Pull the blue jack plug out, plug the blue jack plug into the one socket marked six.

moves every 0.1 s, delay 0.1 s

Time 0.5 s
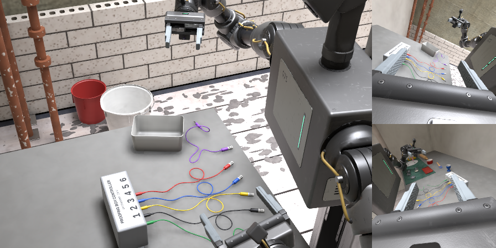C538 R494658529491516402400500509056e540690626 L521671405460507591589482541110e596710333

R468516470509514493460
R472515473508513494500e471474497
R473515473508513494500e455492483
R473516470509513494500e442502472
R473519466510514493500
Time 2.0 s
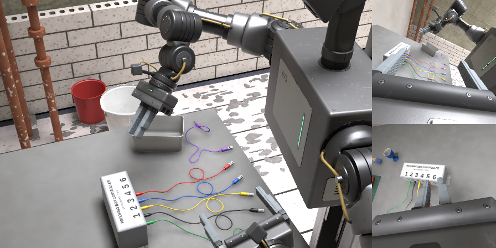C538 R468693474451571450438511578016e475641561 L520671405460507591589482541110e596710333

R520533466512516492500e506442401
R522534470511515492500e515453408
R522534474510515492500e521466415
R517530481509513493500e520480434
R509525488507509495500e517488453
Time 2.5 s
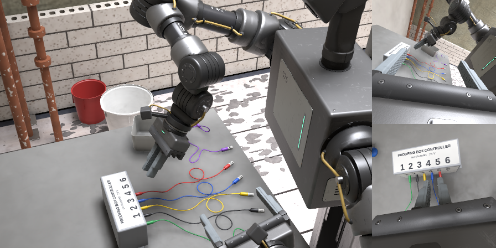C538 R477708460451584475459503591016e479623525 L521671405460507591589482541110e596710333

R503516494504505496500e510493476
hold
R500502500500501499500
hold
hold
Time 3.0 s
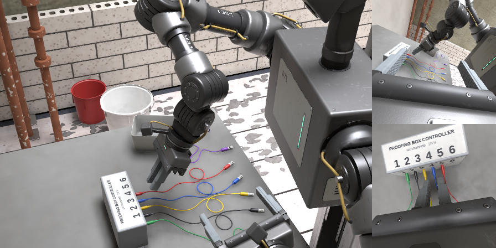C538 R478714458453587483466500594016e484619512 L521671405460507591589482541110e596710333

R495508499
R491517497
R488524496
R488523496
R490519496
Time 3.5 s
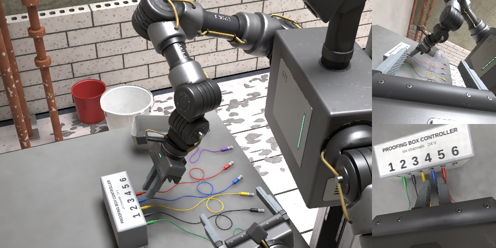C538 R475720457453587483466500594016e482625511 L520671405460507591589482541110e596710333

R492515497
R494510498
R496507499
hold
R500501500
